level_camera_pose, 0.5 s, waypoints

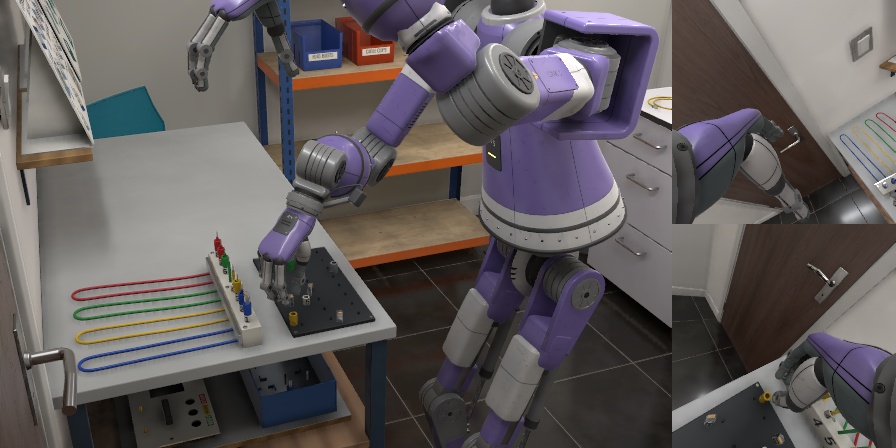R -84 708 1154, 0 100 0, -65 0 -76, 17, tips 15 31 124, 24 63 126, 7 63 125, -10 40 66. L -113 276 968, 0 100 0, 94 0 35, 96, tips 15 12 123, 21 -106 124, 4 -106 125, -13 -107 122. Base. Camera 773, 0 45 89, 100 1 0
R479677538500600500435500424017t500500500i500500500m500500500r500500500 L472569492500600500594500535096t500500500i500500500m500500500r500500500 B500500500

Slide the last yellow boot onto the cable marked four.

R480688539500600500435500424017r500500499
